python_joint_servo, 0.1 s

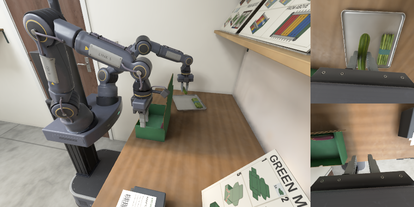R joints -29 20 -28 97 -12 67 8, 450 -223 1022, 0 0 -100, -1 -100 0, 30. L joints -12 53 -47 60 19 69 80, 604 336 933, 2 0 -100, 97 23 2, 23. Torso joints 500. Base. Camera 593 -679 1381, -18 85 -50, 98 21 0
right.servo_j([-0.498, 0.346, -0.482, 1.688, -0.209, 1.161, 0.137])
right.gripper.move(0.030)
left.servo_j([-0.213, 0.933, -0.828, 1.055, 0.329, 1.210, 1.391])
left.gripper.move(0.023)
torso.move(0.500)
base.move(0.000, 0.000, 0.000)

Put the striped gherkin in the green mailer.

left.servo_j([-0.380, 0.738, -0.871, 1.417, 0.258, 1.021, 1.310])
left.gripper.move(0.021)
